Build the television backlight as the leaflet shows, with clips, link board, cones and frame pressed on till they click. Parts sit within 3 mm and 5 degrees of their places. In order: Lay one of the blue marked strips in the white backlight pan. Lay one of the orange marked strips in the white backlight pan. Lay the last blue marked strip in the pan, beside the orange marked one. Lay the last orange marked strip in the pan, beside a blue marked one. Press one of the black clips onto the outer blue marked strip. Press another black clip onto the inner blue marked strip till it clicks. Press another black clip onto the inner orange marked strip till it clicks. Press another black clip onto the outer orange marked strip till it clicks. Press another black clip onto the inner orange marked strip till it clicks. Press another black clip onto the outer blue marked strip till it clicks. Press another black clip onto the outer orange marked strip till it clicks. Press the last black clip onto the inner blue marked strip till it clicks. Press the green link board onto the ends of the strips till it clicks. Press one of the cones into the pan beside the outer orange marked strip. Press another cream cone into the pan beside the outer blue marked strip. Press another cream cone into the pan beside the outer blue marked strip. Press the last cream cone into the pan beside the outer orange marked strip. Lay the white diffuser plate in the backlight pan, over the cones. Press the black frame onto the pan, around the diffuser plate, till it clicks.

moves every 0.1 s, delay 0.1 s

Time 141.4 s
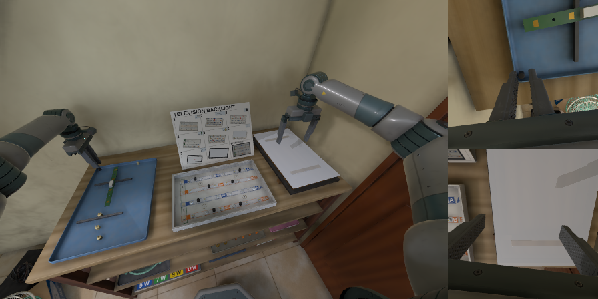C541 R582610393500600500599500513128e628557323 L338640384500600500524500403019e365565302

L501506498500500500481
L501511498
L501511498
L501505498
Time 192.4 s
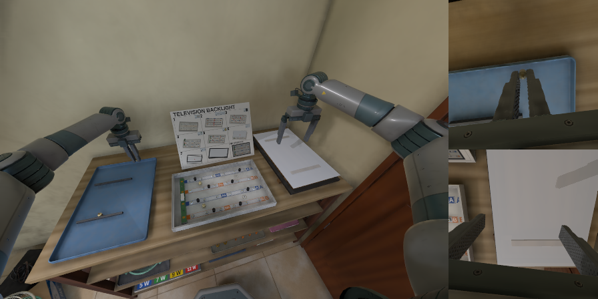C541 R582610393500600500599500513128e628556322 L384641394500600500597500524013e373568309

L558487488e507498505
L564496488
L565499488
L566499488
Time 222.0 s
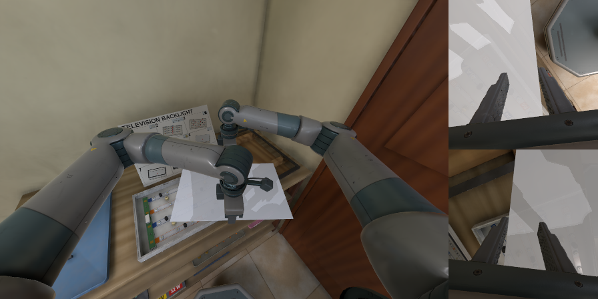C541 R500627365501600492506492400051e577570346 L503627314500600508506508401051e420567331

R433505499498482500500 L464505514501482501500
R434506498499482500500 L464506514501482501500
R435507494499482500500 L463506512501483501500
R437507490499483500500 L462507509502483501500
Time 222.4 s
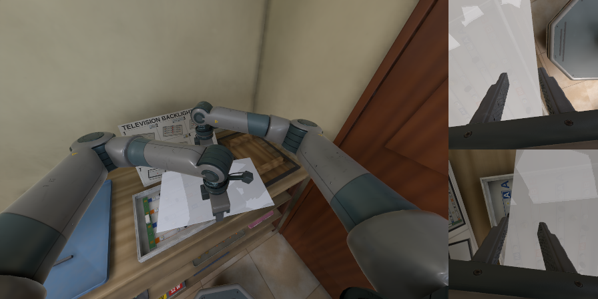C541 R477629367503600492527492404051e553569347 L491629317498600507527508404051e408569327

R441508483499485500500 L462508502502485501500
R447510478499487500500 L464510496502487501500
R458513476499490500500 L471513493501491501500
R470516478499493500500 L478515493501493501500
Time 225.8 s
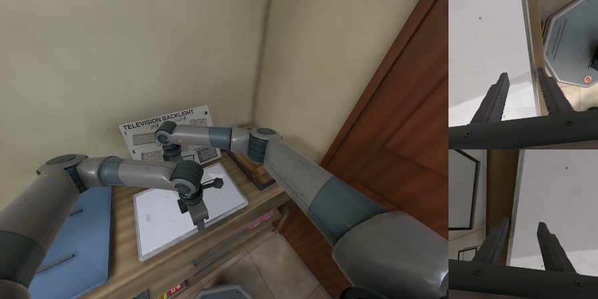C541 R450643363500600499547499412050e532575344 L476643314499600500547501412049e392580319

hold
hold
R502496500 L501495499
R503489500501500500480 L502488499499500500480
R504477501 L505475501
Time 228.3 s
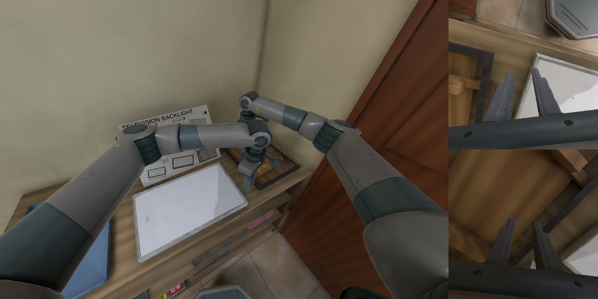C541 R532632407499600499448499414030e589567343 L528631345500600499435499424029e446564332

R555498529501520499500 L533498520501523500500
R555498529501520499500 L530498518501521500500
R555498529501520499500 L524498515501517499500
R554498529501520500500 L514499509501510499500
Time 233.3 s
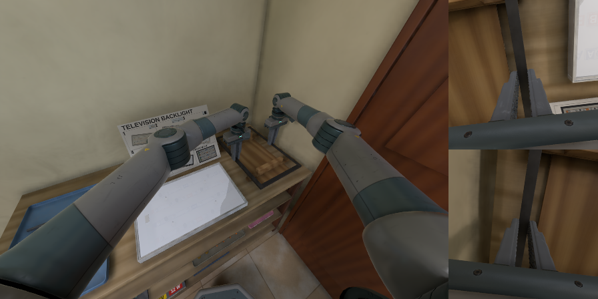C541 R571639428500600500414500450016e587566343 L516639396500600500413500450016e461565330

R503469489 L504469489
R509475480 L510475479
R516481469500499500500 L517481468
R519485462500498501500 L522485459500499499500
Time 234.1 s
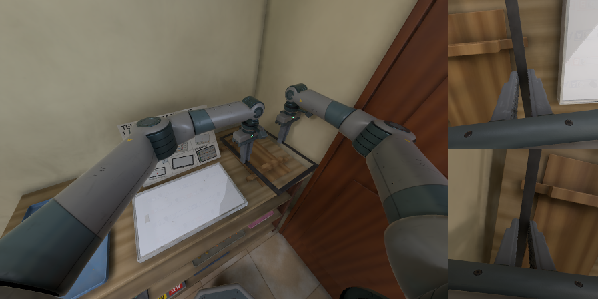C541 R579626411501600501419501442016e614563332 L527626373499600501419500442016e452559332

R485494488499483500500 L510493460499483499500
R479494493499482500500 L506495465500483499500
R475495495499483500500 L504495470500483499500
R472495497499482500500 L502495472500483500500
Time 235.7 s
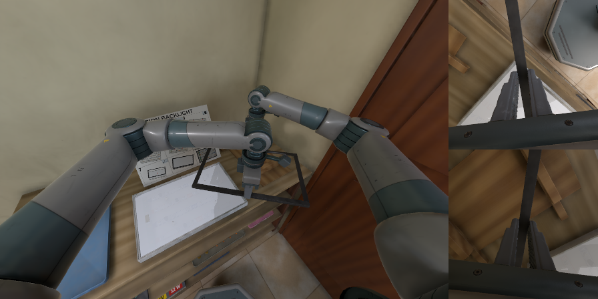C541 R533622390501600500481500402016e600564339 L520622327501600501481501402016e437560333

R460500460499493501500 L475501459499494501500
R457501462499493501500 L473502461499493501500
R451502467499491500500 L471503466499492500500
R446503473498489500500 L469504473499490500500
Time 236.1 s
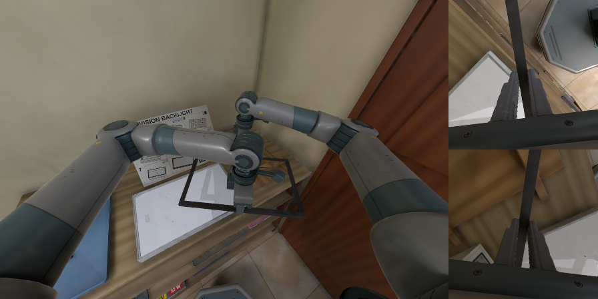C541 R518622377500600500490500401016e596566341 L512622314500600501490501400016e431562333

R440504482499487500500 L468505483499488500500
R437504490499485501500 L469505492500486501500
R435505497499483501500 L471506501500484501500
R435505502499483500500 L472506507500483501500
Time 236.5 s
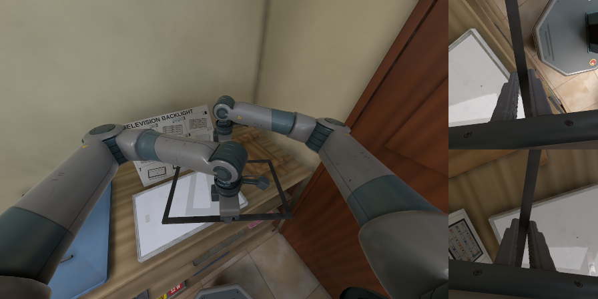C541 R495624372500600500508500400016e575567346 L500624308500600500508500400016e419564331

R435505504499482500500 L473506511500483500500
R435505503500482500500 L473507513500483500500
R435506500500482500500 L472507511500483500500
R436507495500483500500 L471508508500483501500
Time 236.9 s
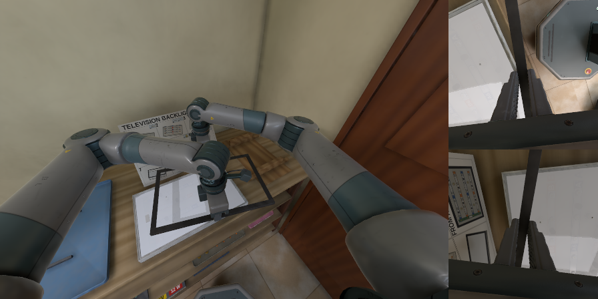C541 R475627374500600499527499404016e558567348 L492626312501600500527500404016e411565329

R440509487500485500500 L471509500500485501500
R446511481501488500500 L471511493500488501500
R459513479501491500500 L476514488500491501500
R471515481500494500500 L482516487500494501500
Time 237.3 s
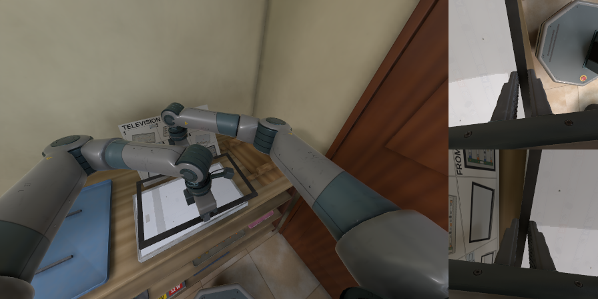C541 R453631368500600499545499411016e534567345 L481630311501600500545500411016e398569324

R484518487 L489519490
R493519492 L494519494
R499514497500500500500 L498514497
R500506498
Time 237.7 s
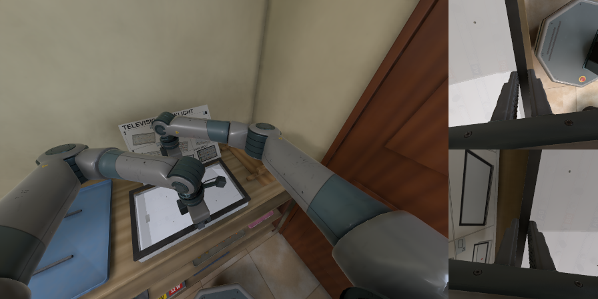C541 R448637365500600499547499412016e530571343 L478637309500600500547500412016e395574321

hold
hold
hold
R501498498502500499500 L500501499502500500500
R501497498504500499500 L500504498504500499500
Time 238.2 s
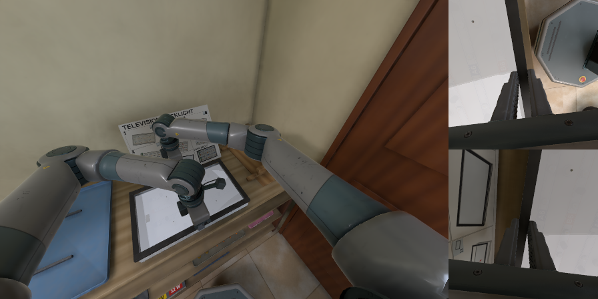C541 R448638365500600499547499412016e530571343 L478637309500600500547500412016e395575321

R501499498504500499500 L500506498
R501502498 L500506499
hold
R502501500 L501502501
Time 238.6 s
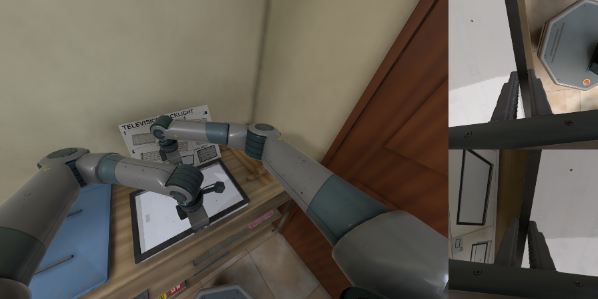C541 R448638365501600503547502412016e530571344 L478640308501600504547503412016e394576321

R503500503 L502500504
R505500505 L504500506
R504502504499500500500 L503500505499500501500
R504504503498500500500 L503501503498500501500
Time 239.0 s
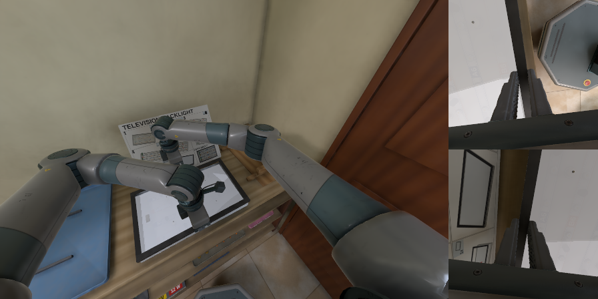C541 R448639366500600503547502412016e531571344 L478640310501600503547502412016e395576321

R503507502497500500500 L502502502498500501500
R503508501 L502503501498500501500
R502508499498500500500 L501505500
R502507498 L501506498
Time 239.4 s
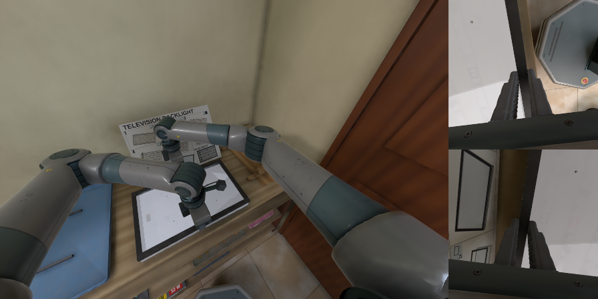C541 R448642367500600499547499412016e530573343 L478641310500600500547500412016e395577321

R502505498 L501505498
hold
L501502499500500500500
hold
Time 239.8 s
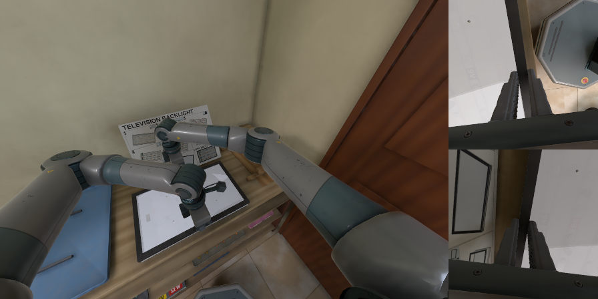C541 R448643366500600499547500412016e530574343 L478643310500600500547500412016e395578321

hold
R502505499 L501504499
R502507499 L501506499
R502509499 L501508499
R502511499 L501510499
hold
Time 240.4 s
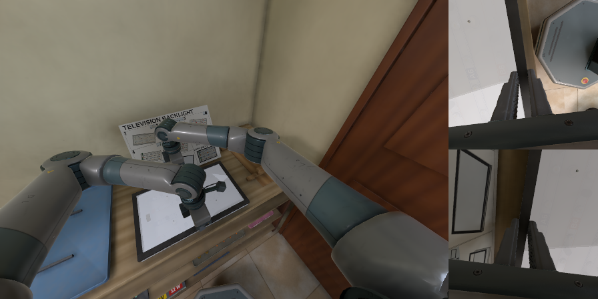C541 R448643367500600499547500412016e530574344 L478643310500600501547500412016e395578321

L501509499
R502507499 L501506499
R502503499 L501502499
R502500499 L501499499
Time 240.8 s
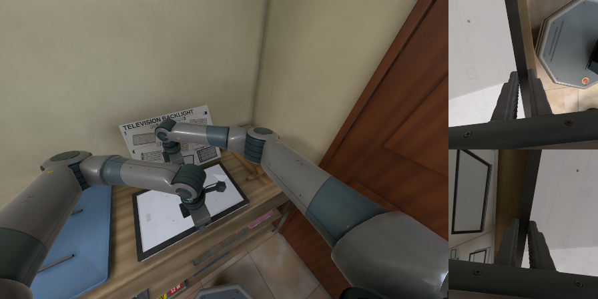C541 R448643367500600499547500412016e530574344 L478643311500600501547501412016e394578321

R502497499 L501497499
R502496498
hold
hold
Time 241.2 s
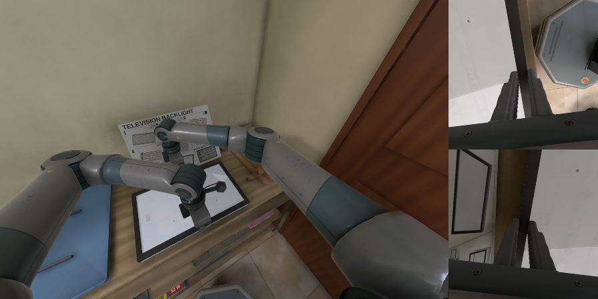C541 R448643366500600499547500412016e530574343 L478642309500600500547500412016e395578320

R502496498501500499512 L501497499500500500512
hold
hold
hold
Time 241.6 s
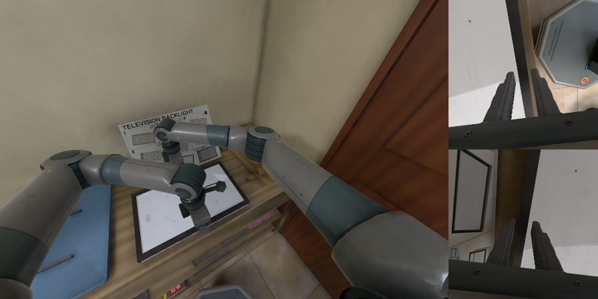C541 R448642366500600500547500412028e530573343 L478642310500600500547500412028e395578320

R501498500 L501498499
R501487500 L501487499
R501473499 L501473499
R501459499 L501460499
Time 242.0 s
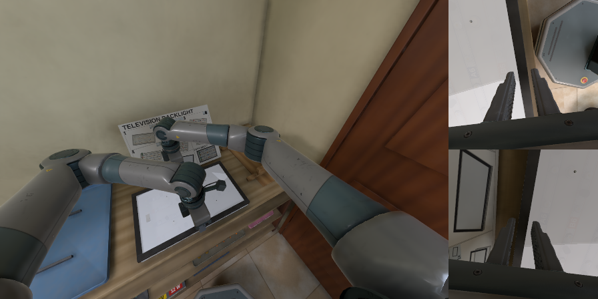C541 R448638366501600500547500412028e530571343 L478638309500600500547500412028e395575321

R501452498500500500540 L501452499500500500540
R501447499500500500540 L501448499500500500540
R501446499500500500540 L501447499500500500537
R501450499 L501450499
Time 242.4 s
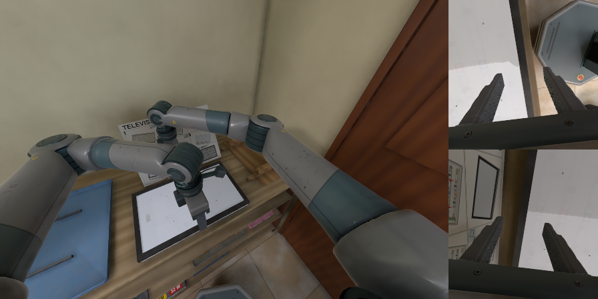C541 R448623366500600500547500412080e530564345 L478623310501600500547500412080e395566323

R500457499 L501457499
R501472499 L501472498
R501486499e498497499
R501496499
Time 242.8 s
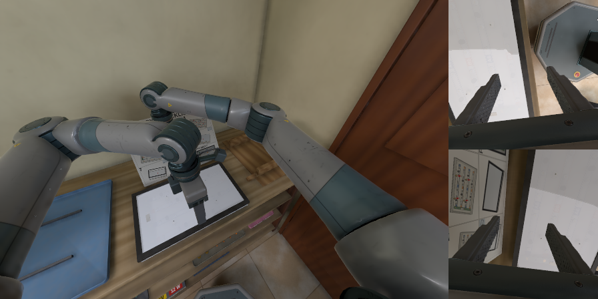C541 R448609366500600501547500412080e530554345 L478610310501600501547500412080e396554325

hold
hold
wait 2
R502499500 L502500500
R503500501 L503500501
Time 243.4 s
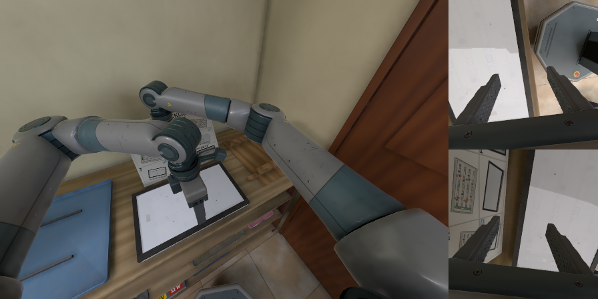C541 R448610366501600500547500412080e529555345 L478610310500600500547500412080e396554324

hold
hold
hold
hold
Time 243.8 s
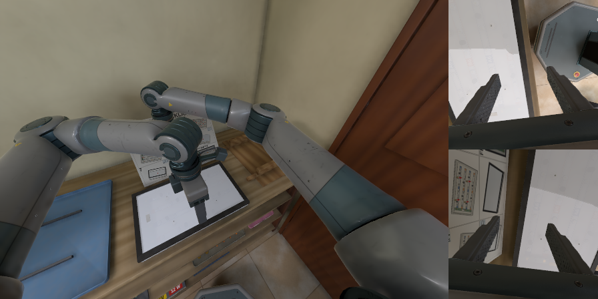C541 R449610366501600500547500412080e530555345 L479610310500600500547500412080e397554324

hold
hold
hold
hold
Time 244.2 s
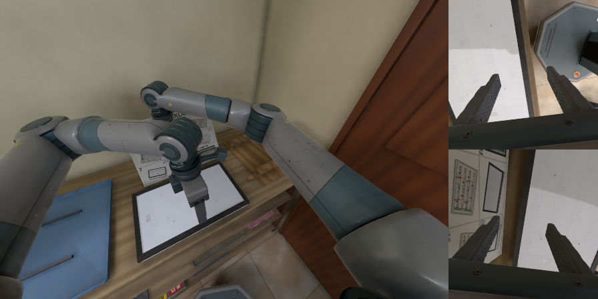C541 R449610366501600500547500412080e530555345 L479610310500600500547500412080e397554325

hold
hold
hold
hold
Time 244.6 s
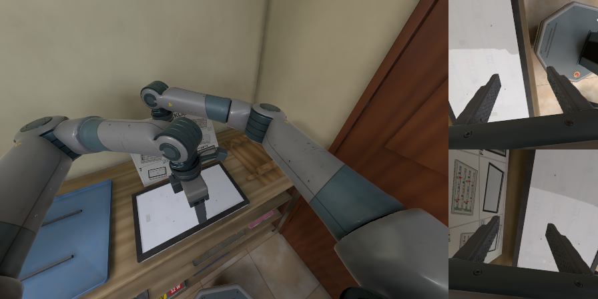C541 R449610366501600500547500412080e530555345 L479610310500600500547500412080e397554325

done
